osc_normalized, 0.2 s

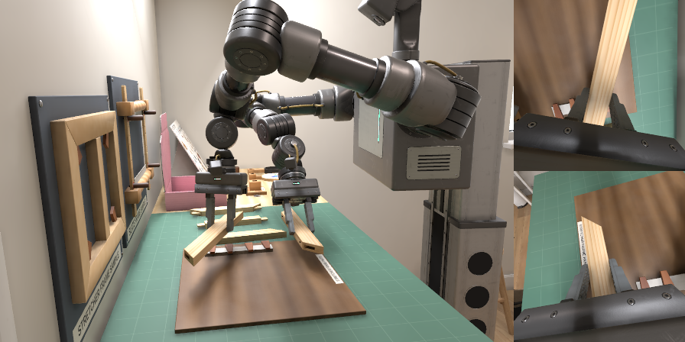R 327 135 72, -8 64 -76, 99 13 1, 35. L 514 156 93, 5 16 -99, 96 -29 0, 35. Base. Camera 434 1032 388, -1 -98 -19, -100 1 -3

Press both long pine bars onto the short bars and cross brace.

[0.034, -0.267, -0.011, 0.003, 0.001, 0.021, 1.00, -0.025, -0.034, 0.009, 0.002, 0.000, -0.220, 0.53, 0.000, 0.000, 0.000]
